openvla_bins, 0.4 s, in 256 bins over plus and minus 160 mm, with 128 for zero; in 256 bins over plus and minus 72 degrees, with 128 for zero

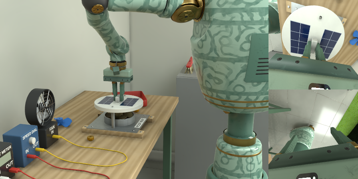R 608 59 1843, 1 96 27, 97 -8 24, 110. L -64 34 1466, 1 96 27, -96 -6 26, 15. Base. Camera 545, -1 -96 -27

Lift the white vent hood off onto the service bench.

128 128 128 128 128 128 255 125 101 126 128 128 127 0 128 128 128
